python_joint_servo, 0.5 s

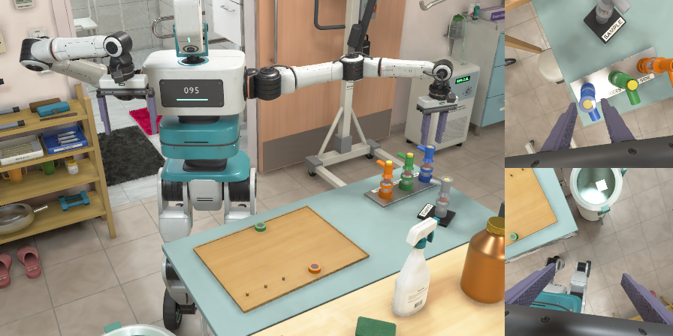R joints 133 44 -95 116 -51 98 -106, 321 -160 361, 0 0 -100, 1 -100 0, 128. L joints 83 115 -82 44 -89 93 -52, 22 820 178, 0 0 -100, 32 -95 0, 47. Torso joints 378. Base. Camera 1713 281 1030, -87 -5 -50, -5 100 -2
right.servo_j([2.317, 0.761, -1.653, 2.031, -0.892, 1.715, -1.853])
right.gripper.move(0.128)
left.servo_j([1.450, 1.999, -1.431, 0.765, -1.556, 1.631, -0.902])
left.gripper.move(0.047)
torso.move(0.378)
base.move(0.000, 0.000, 0.000)

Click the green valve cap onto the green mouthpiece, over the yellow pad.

left.servo_j([1.471, 2.210, -1.358, 1.362, -1.539, 1.712, -0.487])
left.gripper.move(0.051)
